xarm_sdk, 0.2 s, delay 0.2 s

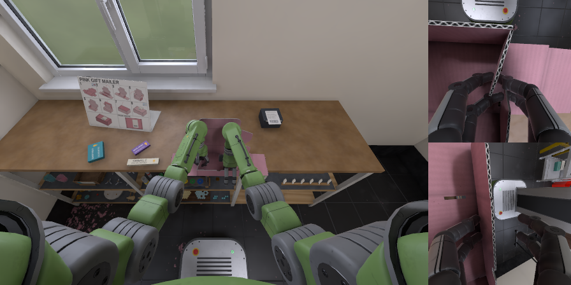R 435 -74 840, -44 0 -90, -90 0 44, 65, tips 18 -41 147, 18 40 146, -18 40 146, -18 -41 147. L 536 82 815, -10 2 -99, -1 100 2, 0, tips 17 -3 142, 18 -16 145, -18 2 138, -18 17 143. Base. Head 0 54. Camera 102 1 1608, 58 0 -81, 0 -100 0
right.set_servo_cartesian([435.1, -73.9, 839.8, 154.2, 0.2, -90.1])
right.set_gripper_position(436)
right.move_thumb(17.8, -40.8, 147.1)
right.move_index(18.4, 39.9, 146.5)
right.move_middle(-18.4, 39.8, 146.2)
right.move_ring(-18.4, -41.0, 146.6)
left.set_servo_cartesian([536.2, 81.5, 815.2, 179.0, -5.7, -179.5])
left.set_gripper_position(0)
left.move_thumb(17.4, -2.8, 142.3)
left.move_index(18.4, -16.4, 144.7)
left.move_middle(-18.4, 2.0, 138.0)
left.move_ring(-18.4, 16.9, 142.6)
base.move(0.0, 0.0, 0.0)
head.move(0.0, 54.4)

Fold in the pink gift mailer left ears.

right.set_servo_cartesian([447.0, -101.6, 889.4, 171.3, 0.3, -90.8])
right.set_gripper_position(309)
right.move_thumb(18.7, -31.4, 146.0)
right.move_index(18.4, 27.1, 145.5)
right.move_middle(-18.4, 27.0, 145.2)
right.move_ring(-18.4, -28.4, 145.6)
left.set_servo_cartesian([533.3, 79.8, 804.1, 179.7, -7.1, -179.6])
left.move_thumb(17.6, -16.1, 133.5)
left.move_index(18.4, 0.5, 138.3)
left.move_middle(-18.4, 9.9, 135.0)
left.move_ring(-18.4, 11.7, 144.2)
base.move(0.2, 0.0, 0.0)
